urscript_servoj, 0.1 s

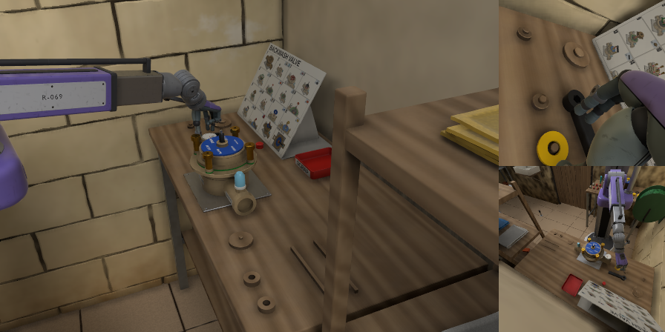R joints -9 78 121 20 -44 -33, 716 170 72, 0 0 -100, 85 53 0, 54, tips 15 13 122, 24 82 123, 6 82 123, -9 31 78, -18 32 70. Torso joints 702. Base. Camera 93 -1048 694, 48 73 -49, 83 -56 -4
servoj([-0.1656, 1.3556, 0.121, 0.3405, -0.7759, -0.5693])
rq_move(108)
set_thumb([0.015, 0.013, 0.122])
set_index([0.024, 0.082, 0.123])
set_middle([0.006, 0.082, 0.123])
set_ring([-0.009, 0.031, 0.078])
set_little([-0.018, 0.032, 0.070])
set_torso([0.702])
set_base([0.000, 0.000, 0.0000])

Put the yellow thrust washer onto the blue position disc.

servoj([-0.1652, 1.3235, 0.126, 0.3521, -0.7464, -0.5851])
rq_move(106)
set_thumb([0.015, 0.012, 0.122])
set_ring([-0.009, 0.032, 0.077])
set_little([-0.018, 0.032, 0.071])
set_base([0.000, 0.000, -0.0001])
